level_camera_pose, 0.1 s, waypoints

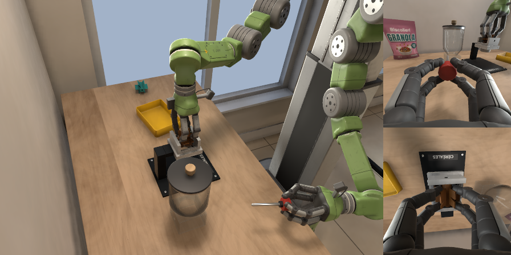R 8 628 678, 3 100 -8, 39 -9 -92, 17, tips 18 -15 144, 18 18 146, -18 18 146, -18 -17 145. L 291 690 470, -100 0 -6, -6 0 100, 10, tips 20 13 145, 18 -13 146, -18 -10 145, -18 12 145. Base. Camera 1559, 3 66 75, 100 -5 0
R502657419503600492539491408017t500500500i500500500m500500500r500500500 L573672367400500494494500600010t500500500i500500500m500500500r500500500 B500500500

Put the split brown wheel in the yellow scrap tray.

R502647420502600492539491409000t500513495i500479492m500478491r500521492 L573672367400500494494500600000t498483492i500528485m500525486r500474486
